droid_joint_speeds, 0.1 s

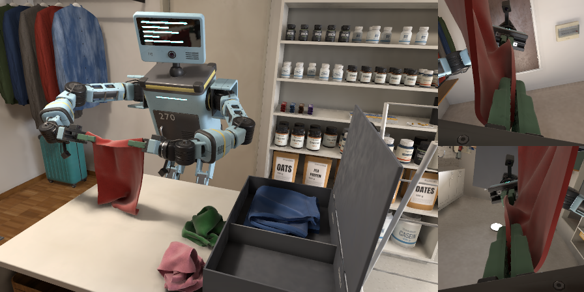R joints 118 36 -118 68 25 63 41, 607 -104 1093, 1 100 0, -90 1 -43, 3. L joints 99 35 -81 67 -8 58 61, 614 76 1103, 1 -100 2, 90 1 43, 4. Torso joints 443. Base. Camera 1453 667 1467, -90 -28 -35, -31 95 4

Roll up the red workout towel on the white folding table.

[0.00, -0.04, -0.09, -0.03, 0.11, 0.03, 0.61, 1.00, 0.02, -0.01, -0.12, -0.07, 0.16, 0.06, 0.58, 0.94, 0.000, 0.000, 0.000, 0.00]
